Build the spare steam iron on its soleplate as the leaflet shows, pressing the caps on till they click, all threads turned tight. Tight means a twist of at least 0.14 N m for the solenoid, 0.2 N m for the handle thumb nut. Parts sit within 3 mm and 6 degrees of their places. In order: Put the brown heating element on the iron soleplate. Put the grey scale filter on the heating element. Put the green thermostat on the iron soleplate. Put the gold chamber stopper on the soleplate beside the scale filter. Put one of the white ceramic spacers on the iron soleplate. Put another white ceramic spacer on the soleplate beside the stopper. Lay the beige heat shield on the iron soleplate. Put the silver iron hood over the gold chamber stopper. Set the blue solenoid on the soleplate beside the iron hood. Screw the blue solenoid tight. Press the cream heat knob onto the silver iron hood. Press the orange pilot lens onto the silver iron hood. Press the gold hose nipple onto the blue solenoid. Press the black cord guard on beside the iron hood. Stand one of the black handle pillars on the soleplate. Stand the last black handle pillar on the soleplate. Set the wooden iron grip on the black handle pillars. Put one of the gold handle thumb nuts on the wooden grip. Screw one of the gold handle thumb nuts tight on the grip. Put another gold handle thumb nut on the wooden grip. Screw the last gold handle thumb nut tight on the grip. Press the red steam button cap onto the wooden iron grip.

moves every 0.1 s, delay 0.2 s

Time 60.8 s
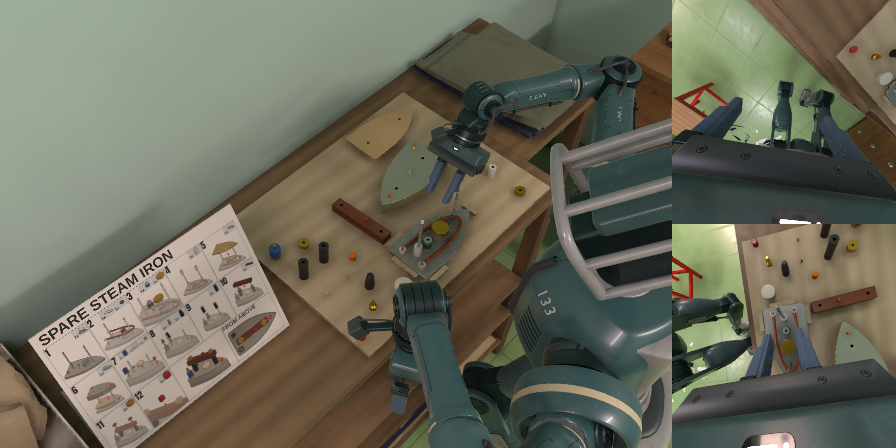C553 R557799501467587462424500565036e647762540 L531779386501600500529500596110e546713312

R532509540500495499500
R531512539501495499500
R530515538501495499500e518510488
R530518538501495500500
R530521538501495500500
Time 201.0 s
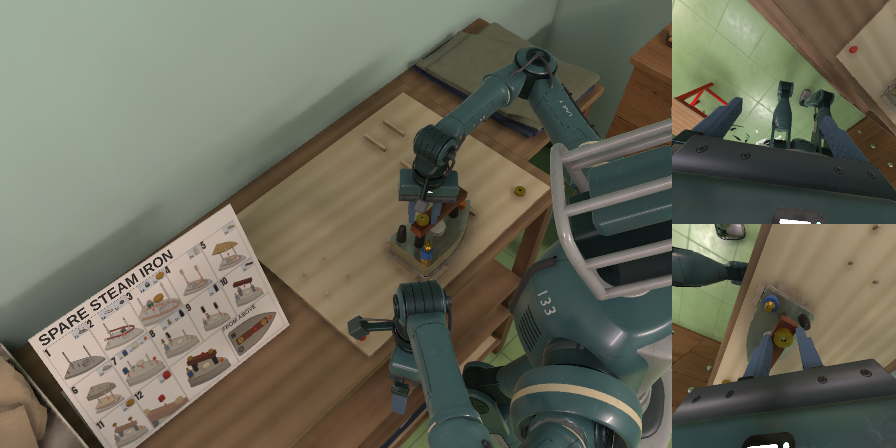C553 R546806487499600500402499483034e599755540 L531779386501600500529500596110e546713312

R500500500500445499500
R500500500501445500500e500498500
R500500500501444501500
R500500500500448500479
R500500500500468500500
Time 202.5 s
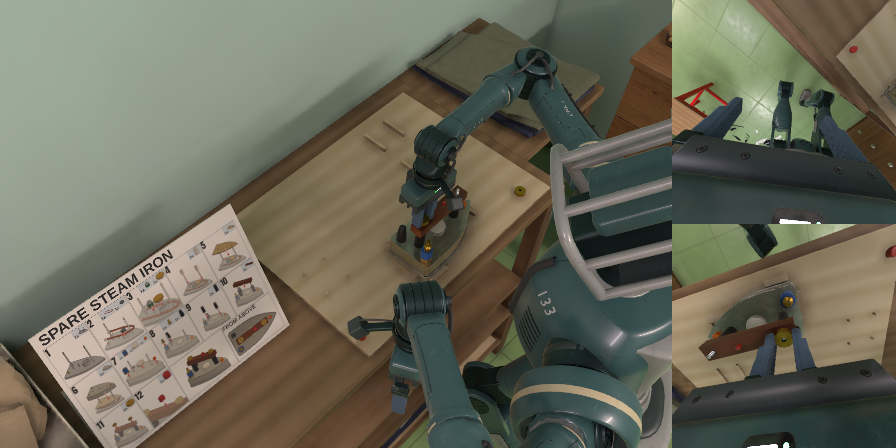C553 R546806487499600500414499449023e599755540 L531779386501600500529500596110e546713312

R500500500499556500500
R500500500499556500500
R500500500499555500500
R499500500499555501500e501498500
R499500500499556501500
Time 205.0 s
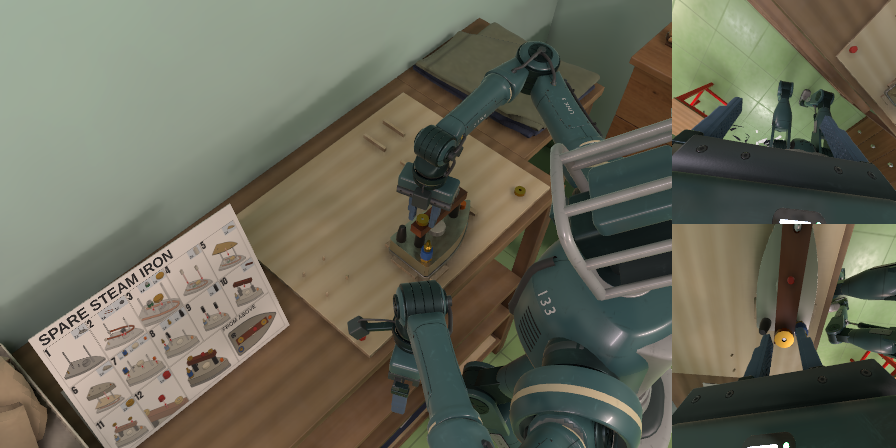C553 R546806487499600500590501457033e599752540 L531779386501600500529500596110e546713312

R500500500501453500500
R500500500500445500500e499500499
R500500500500445500500
R500500500501445500500
R500500500501445500500
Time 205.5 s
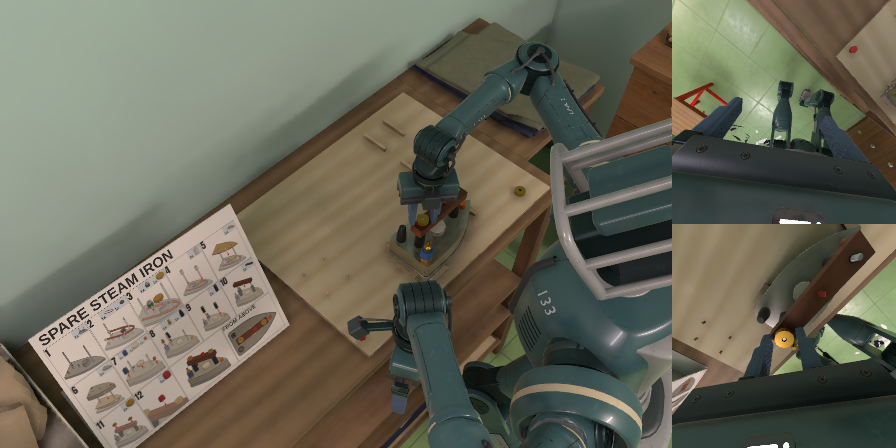C553 R546806487499600500594501533033e599752540 L531779386501600500529500596110e546713312

R500500500500445500500e499500499
R500500500500445500500
R500500500501445500500
R500500500501445500500
R500500500500444500500e500501500
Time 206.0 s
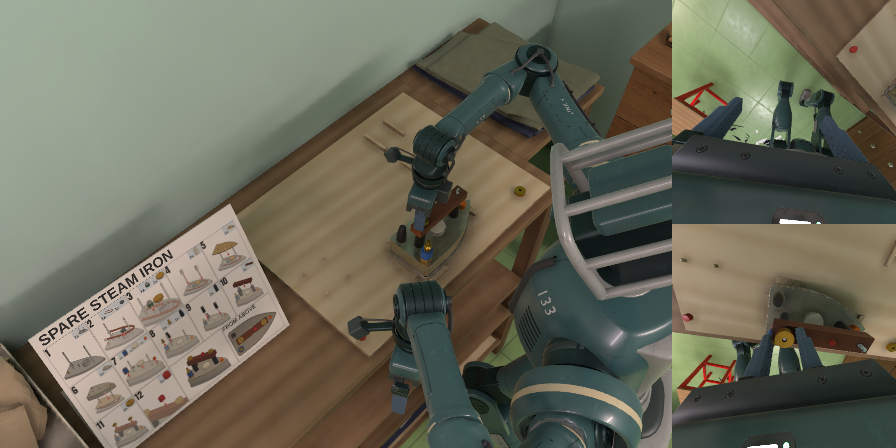C553 R546806487499600500518500598033e598753540 L531779386501600500529500596110e546713312

R500500500500445500500
R500500500500445500500
R500500500500445500500e500501500
R500500501500445500500
R500500500500445500500
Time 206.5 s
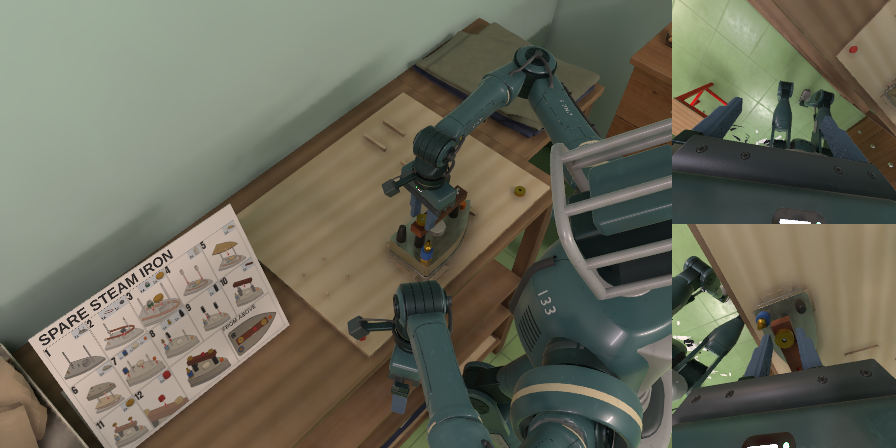C553 R546806486499600500423499564033e598754540 L531779386501600500529500596110e546713312

R500500500500445500500e500501500
R500500500500445501500
R500500500500445501500
R500500500501445500500
R500500500501445500500e500499500
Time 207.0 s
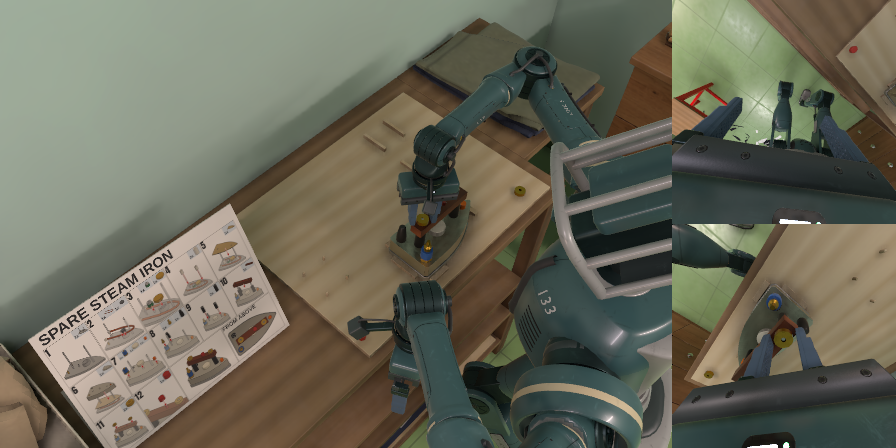C553 R546806487499600500407499465033e599755540 L531779386501600500529500596110e545713312

R500500500500445500500
R500500500500445500500
R500500500501445500500
R500500500501444500500e498499499
R500500500501449500480
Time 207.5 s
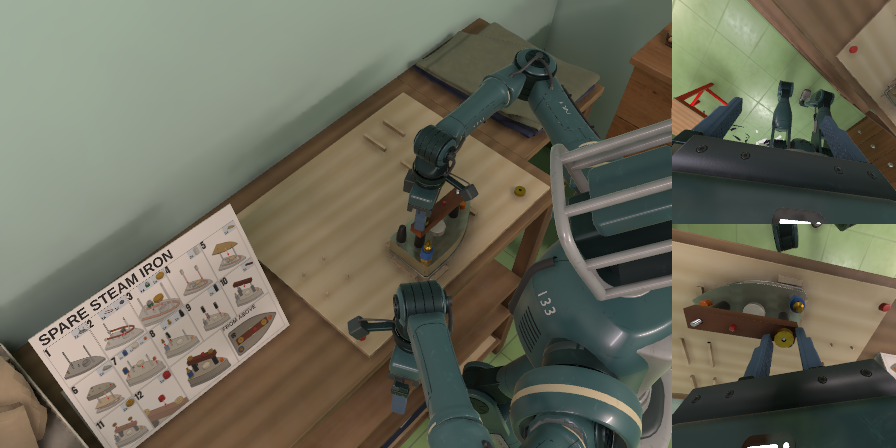C553 R546806487499600500485500401033e598756540 L531779386501600500529500596110e546713312

R500500500500469500500
R500501500500489500500
hold
R500500500500504500500
R500500500500524500500
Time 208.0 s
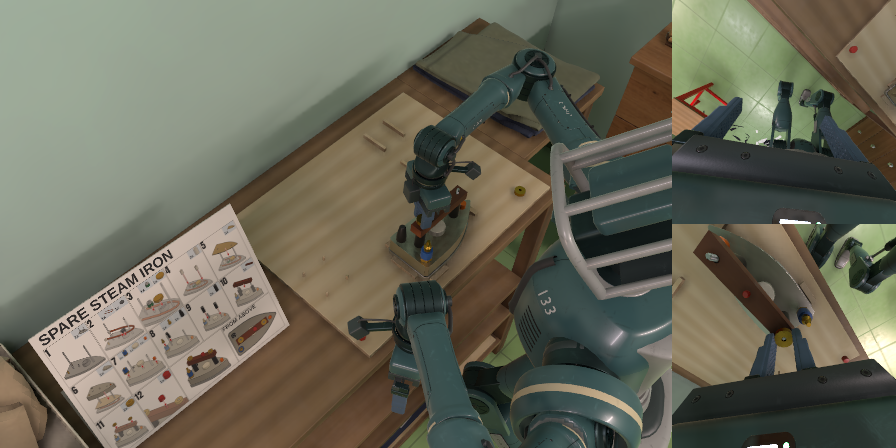C553 R546806487499600500534500406023e598756540 L531779386501600500529500596110e546713312

R500500500500545500500
R500500500499553500500e501498500
R500500500499555500500
R500501499499556500500
R500501499499555500500e500498500
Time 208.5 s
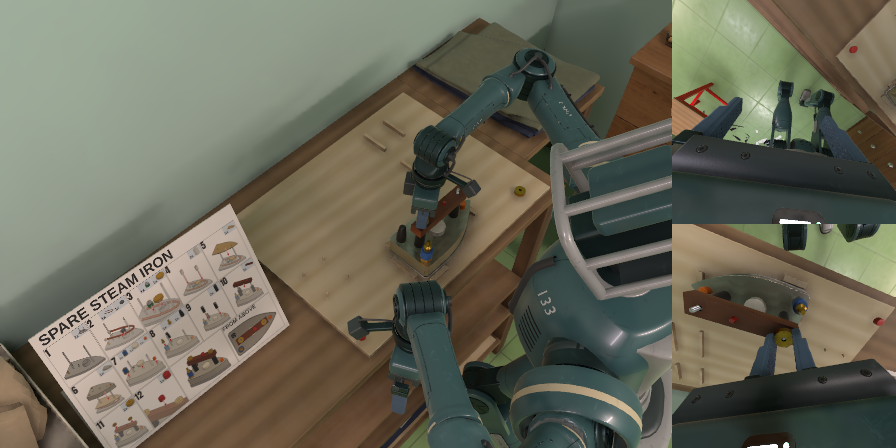C553 R546806487499600501459500409023e598756540 L531779385501600500529500596110e546713312

R500501499499555500500
R500501499499556500500
R500501499499555501500e502497500
R500501499499555501500
R500501499499556501500
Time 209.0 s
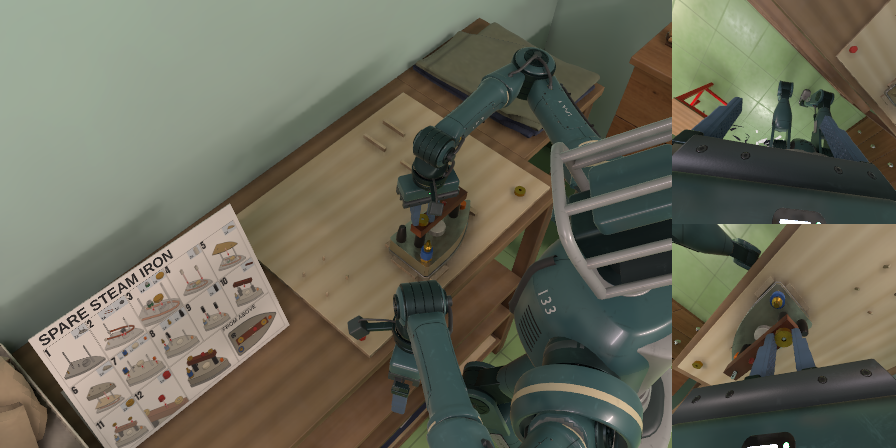C553 R546806487499600501400500491023e598754540 L531779386501600500529500596110e546713312

R499501499499555501500
R499501499499554501500
R499501499499555501500e501498500
R499501499499555501500
R499501499499556501500
